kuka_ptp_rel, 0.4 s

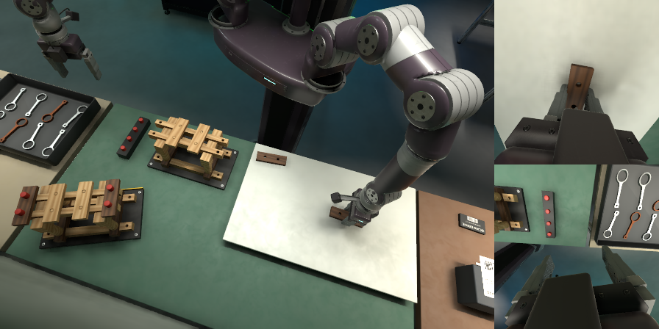R joints 25 49 1 80 0 51 -64, 510 -395 224, 0 0 -100, 64 -77 0, 94. L joints 64 50 33 91 1 6 47, 214 502 12, 0 0 -100, 93 38 0, 35. Torso joints 878. Base. Camera 650 388 819, -38 -28 -88, -67 74 5

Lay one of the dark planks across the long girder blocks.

R: PTP_REL {A1 0.06, A2 0.08, A3 -0.01, A4 -0.08, A5 0.03, A6 0.03, A7 -0.07}
L: PTP_REL {A1 -1.59, A2 -3.81, A3 0.73, A4 3.59, A5 -0.70, A6 -0.58, A7 0.64}
L: GRIP(27.0)
